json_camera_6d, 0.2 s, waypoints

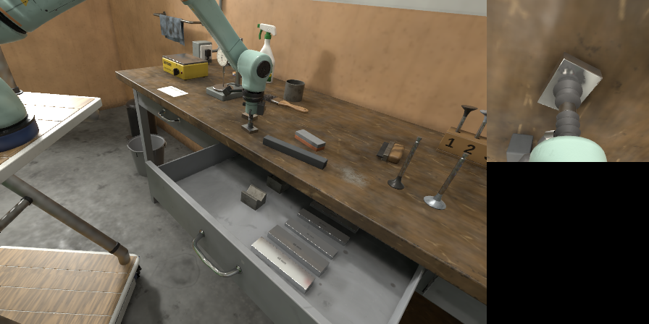R 22 -117 865, -7 83 55, 22 -53 82, 0. Camera 542, 7 -83 -55
{"arm": {"position": [0.022, -0.117, 0.865], "rotation": [-0.974, -0.173, 0.145, 0.215, -0.527, 0.822], "gripper": 0.000}}

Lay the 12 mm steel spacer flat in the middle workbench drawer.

{"arm": {"position": [0.022, -0.117, 0.864], "rotation": [-0.974, -0.172, 0.145, 0.215, -0.527, 0.822], "gripper": 0.000}}
